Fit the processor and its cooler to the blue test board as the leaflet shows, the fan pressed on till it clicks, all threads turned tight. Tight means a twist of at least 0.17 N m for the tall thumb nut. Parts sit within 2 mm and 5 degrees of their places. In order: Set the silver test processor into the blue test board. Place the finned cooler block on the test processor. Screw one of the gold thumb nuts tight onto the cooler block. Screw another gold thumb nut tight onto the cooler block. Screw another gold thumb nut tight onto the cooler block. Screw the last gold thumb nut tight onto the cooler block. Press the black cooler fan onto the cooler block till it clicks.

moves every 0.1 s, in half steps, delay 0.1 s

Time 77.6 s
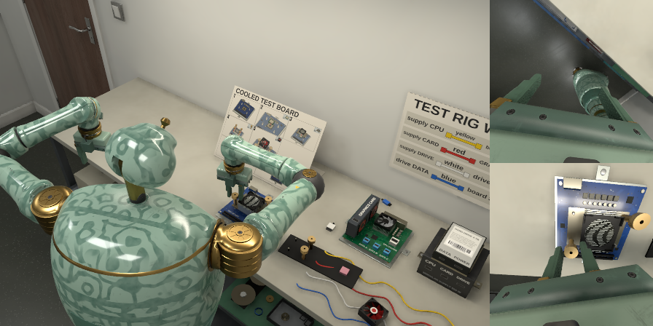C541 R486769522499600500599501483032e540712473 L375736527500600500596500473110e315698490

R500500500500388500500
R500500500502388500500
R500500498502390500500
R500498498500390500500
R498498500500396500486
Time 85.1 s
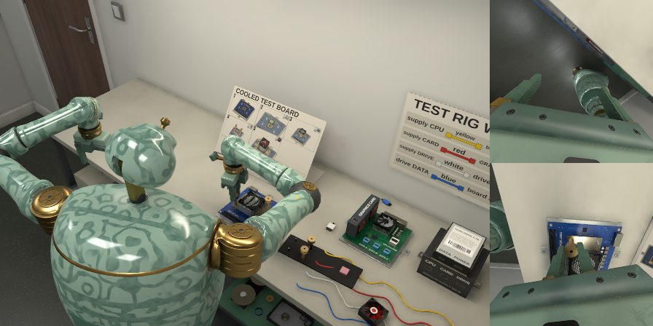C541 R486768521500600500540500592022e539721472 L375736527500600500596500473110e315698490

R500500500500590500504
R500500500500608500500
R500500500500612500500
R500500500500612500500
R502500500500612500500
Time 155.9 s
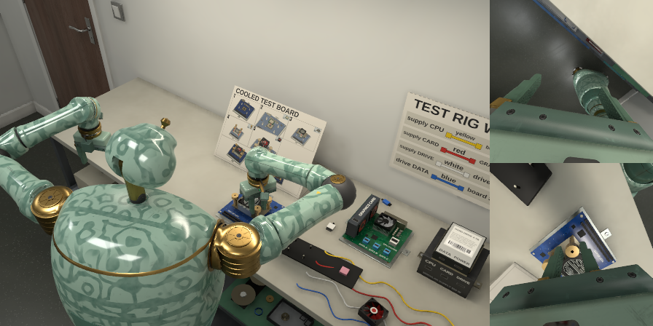C541 R506768505500600500421500439032e557702456 L375736527500600500596500473110e315698490

R500500500502388500500
R500500498500388498500
R500500498500388498500
R498498500500388500500
R500498500500388500500
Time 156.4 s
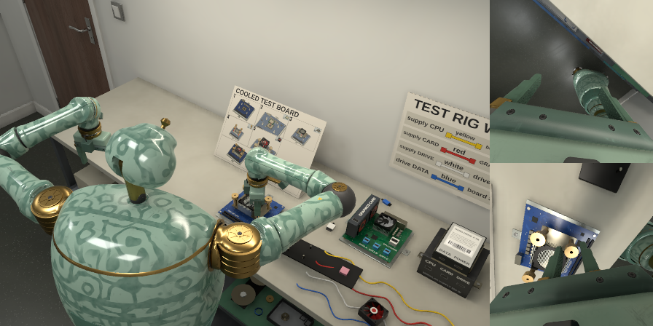C541 R506768506500600501514501401032e558708455 L375736527500600500596500473110e315698490

R500500500500388500500
R500500498500388500500
R499500498500388500500
R500500500502388500500
R500500500502388500500
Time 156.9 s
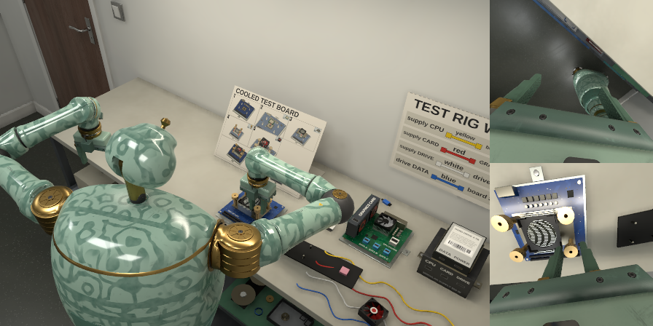C541 R506769506499600501593501464032e557714454 L375736527500600500596500473110e315698490

R500498498500388500500
R498498500500388498500
R500500500500388498500
R500500498500388500500
R500500498500388500500
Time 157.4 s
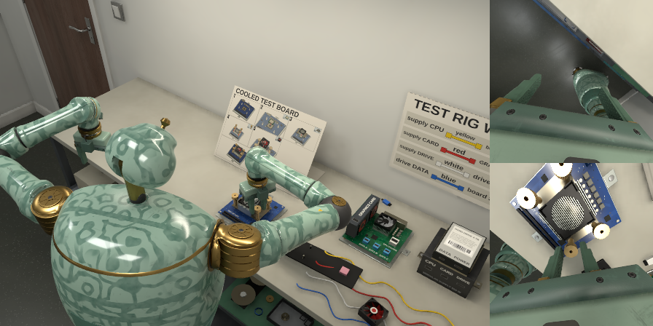C541 R506768506500600501577500564032e556720454 L375736527500600500596500473110e315698490

R500500500500396500486
R500500500500436500500
R500498500500478500500
R500498500500496500492
R500498500500508500500
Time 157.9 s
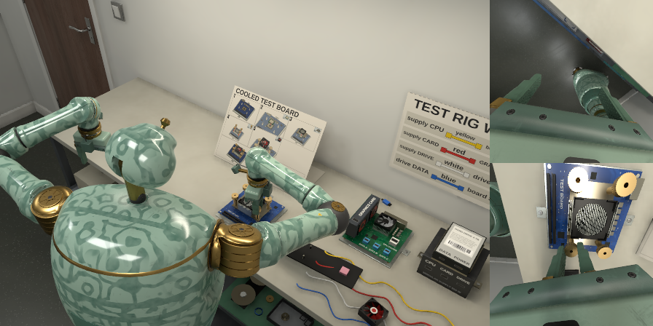C541 R506769506500600501537499593022e556723454 L375736527500600500596500473110e315698490

R500498500500548500500
R500498500500590500504
R500498500500608500500
R500498500500612500500
R502498500500612500500
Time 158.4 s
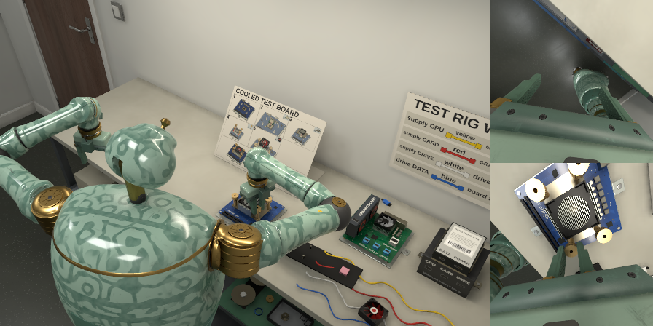C541 R506769505500600501591500541022e557718454 L375736527500600500596500473110e315698490

R502498500500612500500
R502498500500612500500e502484500
R502498500500612500500
R502498500500614500500
R502498500500612500500
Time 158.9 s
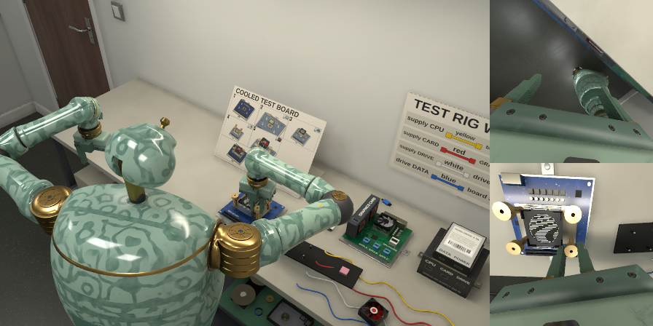C541 R505769505500600501581501441022e557713454 L375736527500600500596500473110e315698490

R502498500500612500500
R502498500500612500500
R502498500500612500500
R504498501500612500500
R504498499500612500500
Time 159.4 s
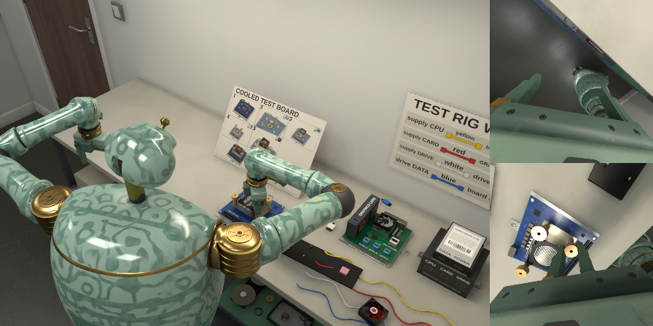C541 R505769506500600501488501401022e558707455 L375736527500600500596500473110e315698490

R504498499500612500500
R502498499500612500500
R502498499500612500500
R502498499500612500500
R502498499500612500500
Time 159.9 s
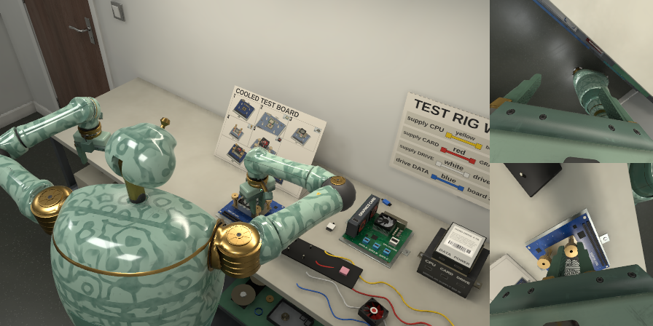C541 R505769506500600501408500461022e557701456 L375737527500600500596500473110e315698490

R502496499500612500500
R502496499500612500500
R502496499500612500500
R502496499500614502500
R502496499500612502500
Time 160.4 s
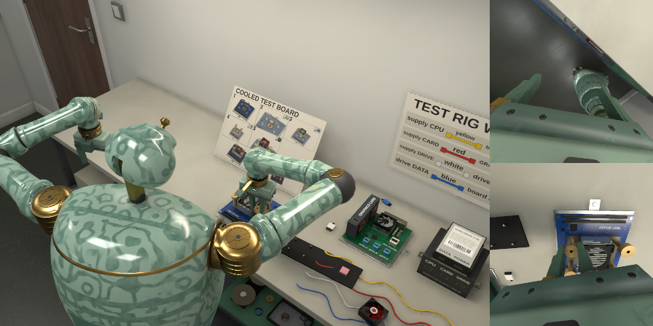C541 R506769506500600501421499562022e556695457 L375737527500600500596500473110e315698490

R502496499500604500500
R502496499500566500500
hold
hold
R500496500500500500500
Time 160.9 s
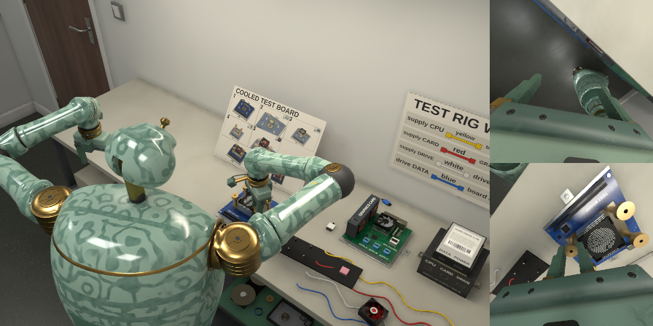C541 R506769506500600501461499592022e556692457 L375736527500600500596500473110e315698490

hold
hold
R502496499500498500510
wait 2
R498500500500500500500
R498500500500492500500
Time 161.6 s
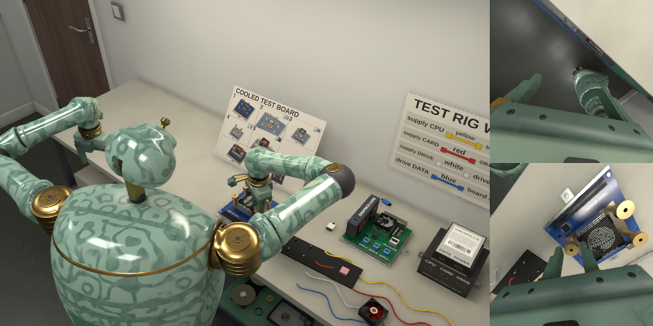C541 R506768506500600501460499592032e556692457 L375736527500600500596500473110e315698490

R500500498500454500500
R500500498500412500500
R500500498500392500500
R500500500500388498500
R498498500500388500500
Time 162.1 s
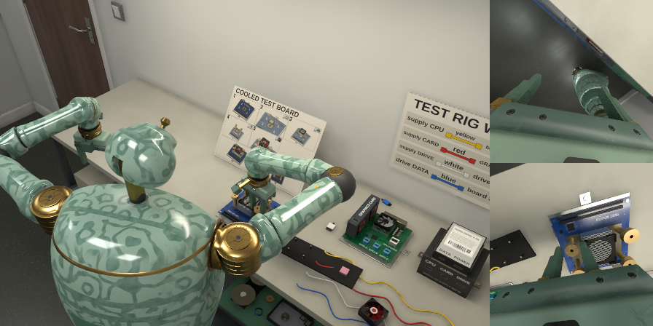C541 R506769506500600501413499549032e557697456 L375736527500600500596500473110e315698490

R499498498500388500500
R500500498500388500500
R500500500500386500500
R500500500500388500500
R500500498500388498500
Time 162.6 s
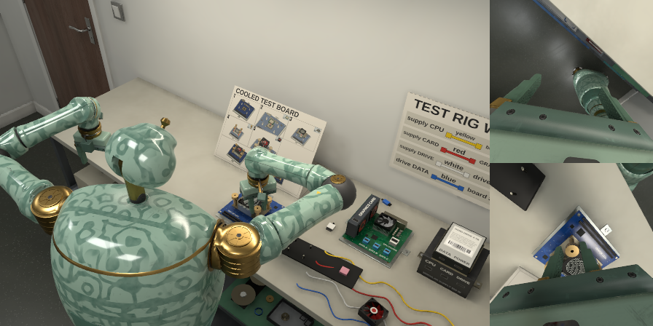C541 R506768506499600501415500447032e557703456 L375736527500600500596500473110e315698490

R500500498500388498500
R500498500500388500500
R500498500500388500500
R499500498500388500500
R499500498500388500500
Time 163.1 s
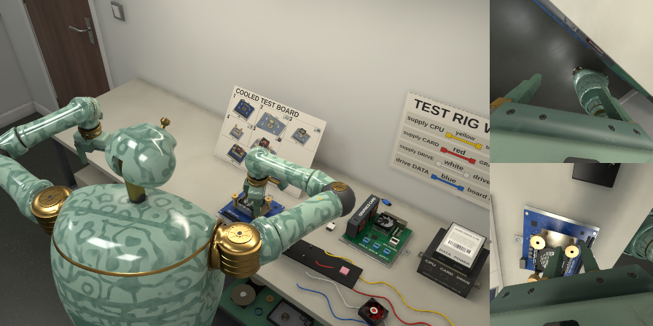C541 R506768506500600501504501400032e558709455 L375736527500600500596500473110e315698490

R500500500502388500500
R500500500502388500500
R500500498500388500500
R499500498500388500500
R498498500500388500500
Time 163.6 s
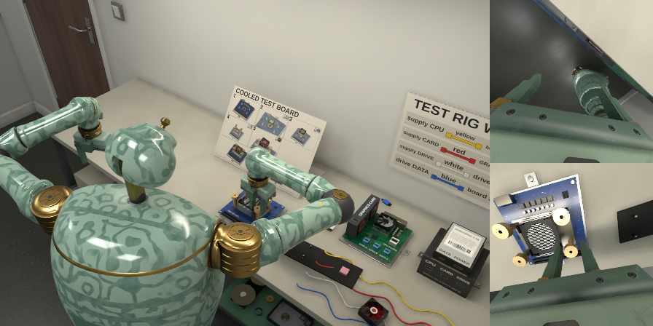C541 R506768506500600501589501454032e557715454 L375736527500600500596500473110e315698490

R500498500500388498500
R500500500500388500500
R500500500500388500500
R500500498502388500500
R500500498502388500500
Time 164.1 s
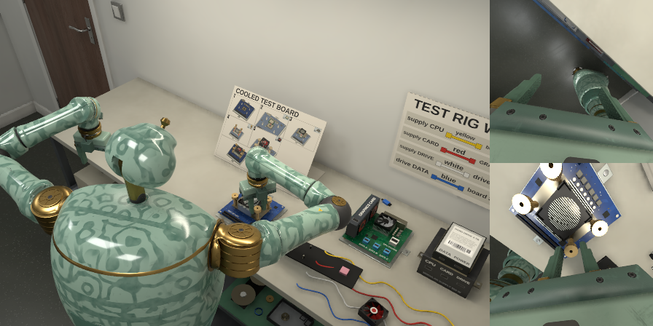C541 R506768506500600501583500555032e556721454 L375736527500600500596500473110e315698490

R500500500500396500486
R500498500500436500500
R500498500500476500500
R500498500500496500493
R500498500500510500500
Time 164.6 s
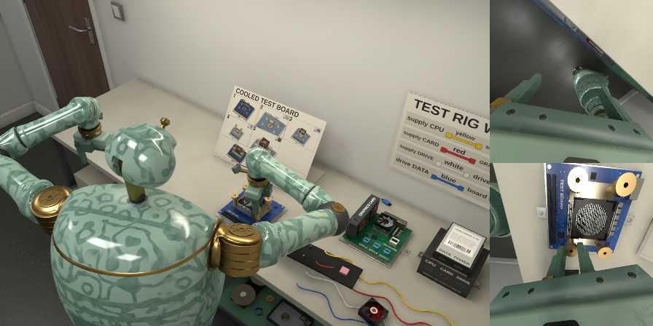C541 R506769506499600501536500593023e556724453 L375736527500600500596500473110e315698490

R500498500500548500500
R500498500500590500500
R500498500500608500500
R500498500500612500500
R502498500500612500500
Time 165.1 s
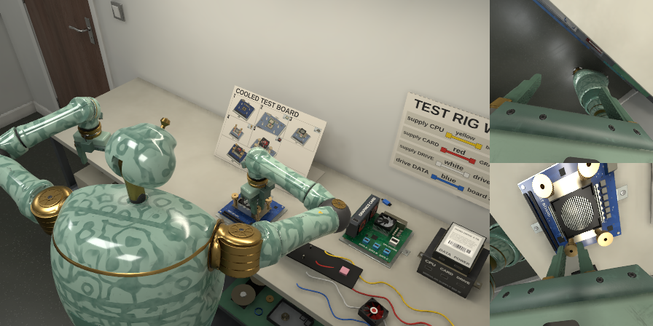C541 R506769505500600501586500551022e557719454 L375736527500600500596500473110e315698490

R502498500500612500500
R502498500500612500500
R502498500500612500500
R502498500500612500500
R502498500500612500500
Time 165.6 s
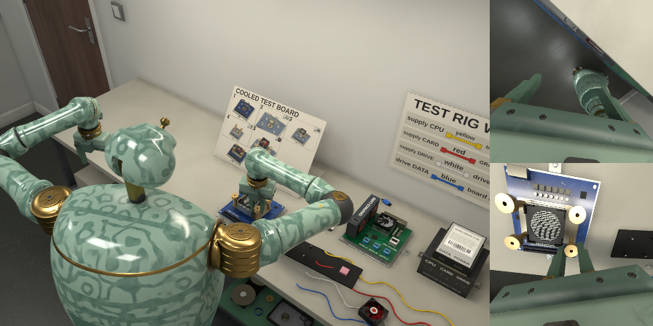C541 R505769505500600501587501450022e557712454 L375736527500600500596500473110e315698490

R502498500500612500500
R502498500500614500500
R502498500500612500500
R504498501500612500500
R504498499500612500500
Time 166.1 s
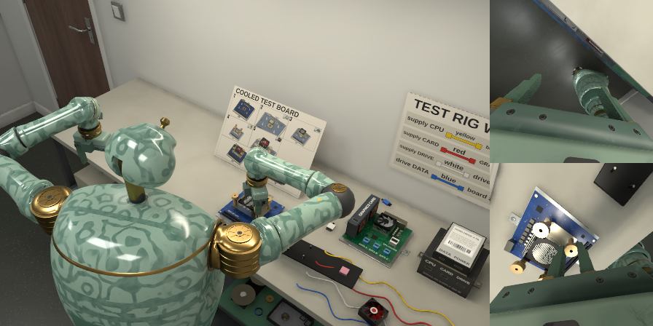C541 R505769506500600501499501400022e557707455 L375736527500600500596500473110e315698490

R504498499500612500500
R502498499500612500500
R502498499500612500500
R502498499500612500500
R502498499500612500500
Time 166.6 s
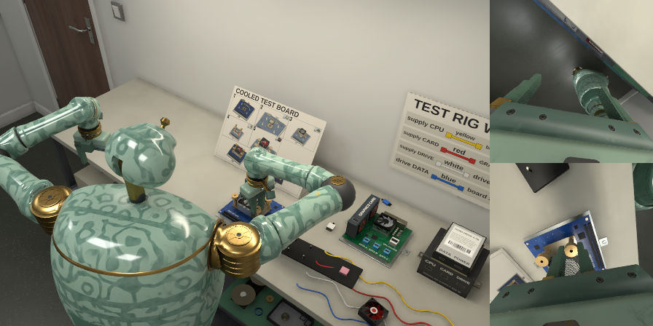C541 R505769506500600501412500452022e557701456 L375736527500600500596500473110e315698490

R502498499500612500500
R502496499500612500500
R502496499500612500500
R502496499500612500500
R502496499502612500500
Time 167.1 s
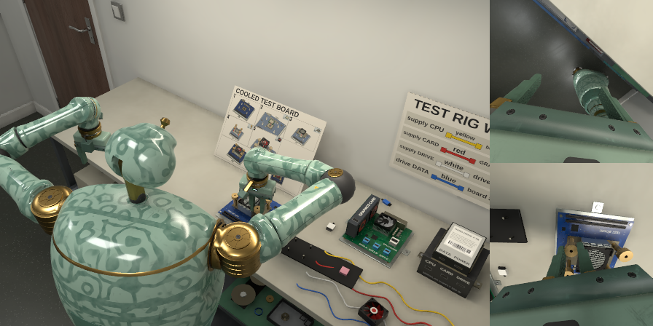C541 R506769506500600500415500552022e556695457 L375737527500600500596500473110e315698490

R502496499502606500500
R500496498500566500500
R500496498500522500500
hold
R500496500500500500500
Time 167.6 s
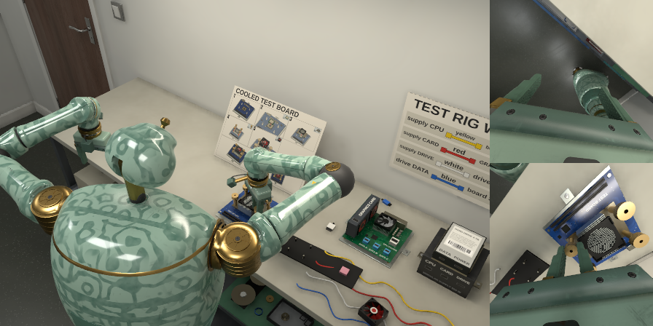C541 R506769506500600501460499592022e555692457 L375737527500600500596500473110e315698490

R500496500500500500510
hold
hold
R500500498
R500500498500492500500
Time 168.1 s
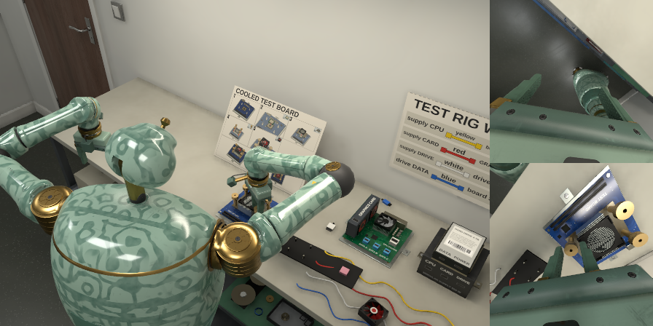C541 R506768506500600501461499592032e555692457 L375736527500600500596500473110e315698490

R500500498500452500500
R500500498500408500500
R500500498500388500500
R500498500500384500500
R500500500500384500500
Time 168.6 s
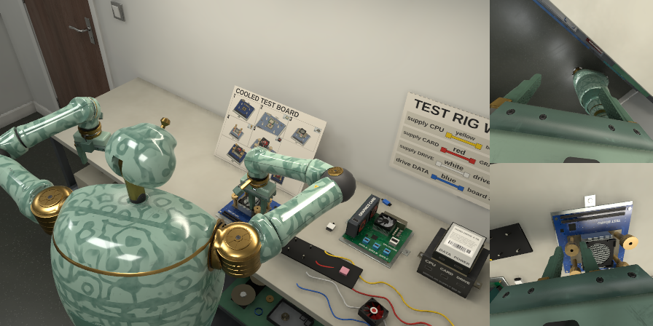C541 R506768506500600501407499537032e557696456 L375736527500600500596500473110e315698490

R499500498500384500500
R499500498500384500500
R500500498500386500500
R500500500500386500500
R500500500500384498500
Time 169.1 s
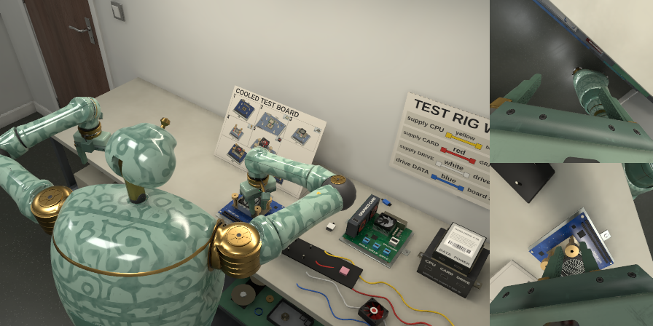C541 R506768506499600500424500434032e557703456 L375736527500600500596500473110e315698490

R500498500502384499500
R500498498500384500500
R500500498500384500500
R498500500500384500500
R498500500500384500500
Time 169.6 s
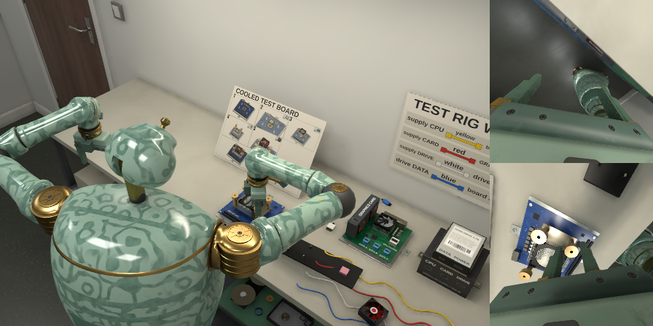C541 R506768506500600501524501403032e558709455 L375736527500600500596500473110e315698490

R500500500500384500500
R500498498500386500500
R500498498502394500482
R500500500502432500500
hold
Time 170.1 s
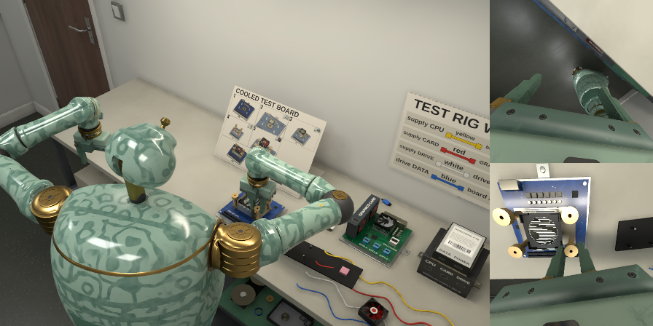C541 R506768506499600501592501462023e557714454 L375737527500600500596500473110e315698490

hold
R500500498500508500500
R500500498500548500500
R500500498500590500490
R500500498500608500500
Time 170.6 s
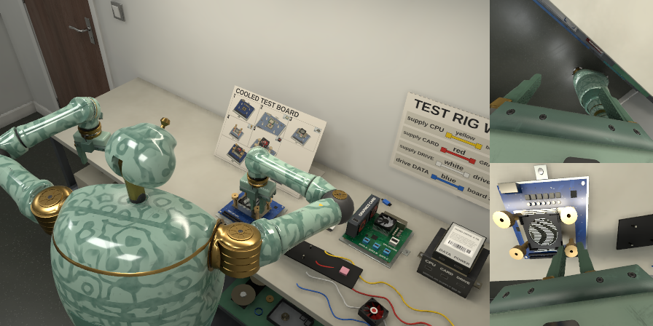C541 R506768506499600501575501434022e558712454 L375736527500600500596500473110e315698490

R500500498500612500500
R500500498500610500500
R500500498500610500500
R500500498500612500500
R500500500500612500500
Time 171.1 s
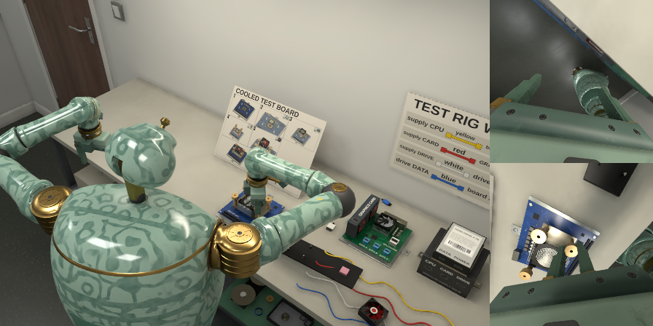C541 R506768506500600501480501402022e558706455 L375736527500600500596500473110e315698490

R500500500500612502500
R500500500500612502500
R502500500500610500500
R502500500500612500500
R502500500500612502500
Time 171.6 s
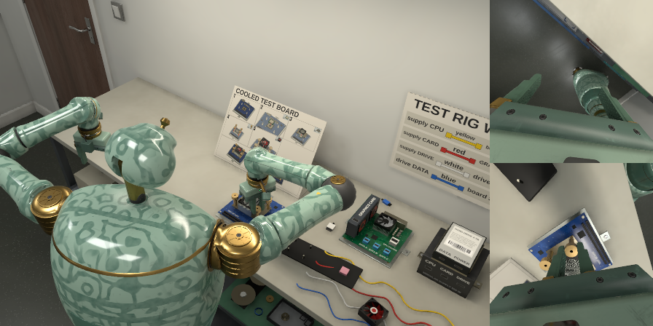C541 R505768505500600501405500468022e557701456 L375736527500600500596500473110e315698490

R502500500500612502500
R502500500500612500500
R502500500500604500500
R502498500500564500500
R502498500500524500500
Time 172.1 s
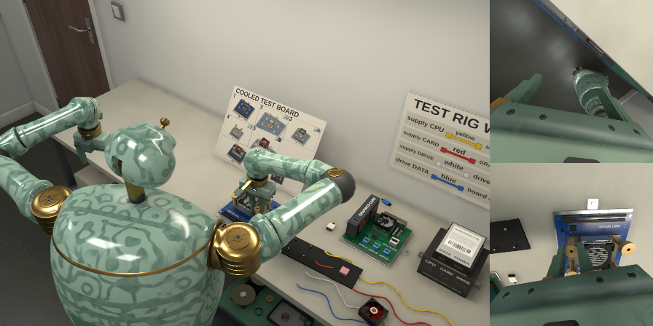C541 R505768505500600501416499555022e556696457 L375736527500600500596500473110e315698490

hold
hold
R504498501500500500510
hold
hold
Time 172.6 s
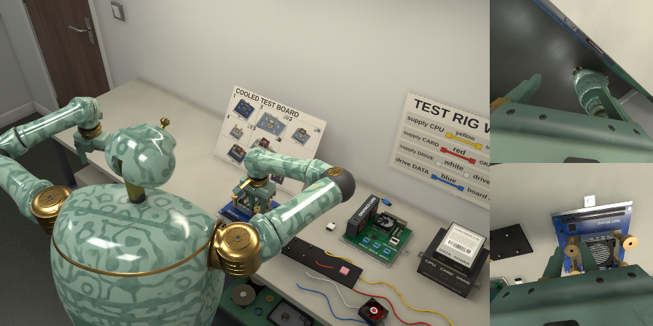C541 R506768506500600501418499557032e556695457 L375736527500600500596500473110e315698490

R498500500
R498496500
R500478500
R503460497500498500540
R509460488500490500540
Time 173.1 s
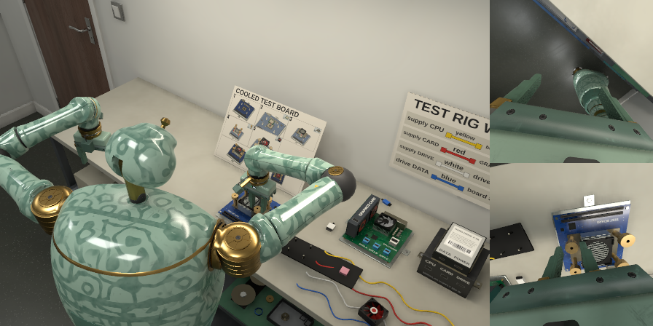C541 R506764505500600501417499556034e557693456 L375736527500600500596500473110e315698490

R520472478500480500540
R539486458500460500513
R557496438500442500500
R568500426500432500500
R573500421500428500500
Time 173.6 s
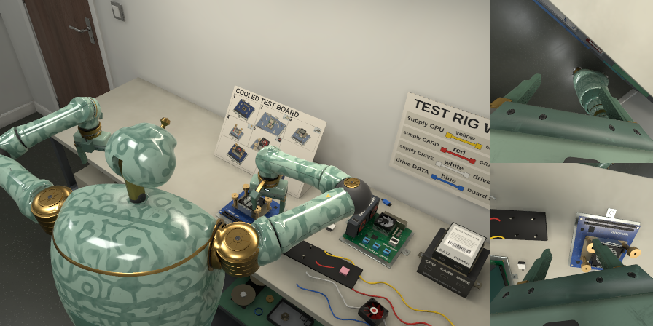C541 R518760493499600502402499518078e566695439 L375736527500600500596500473110e315698490

R574500419498424500500
R574500419498424500500
R574500417499424498500
R574500417499426498500
R576500420498426500500
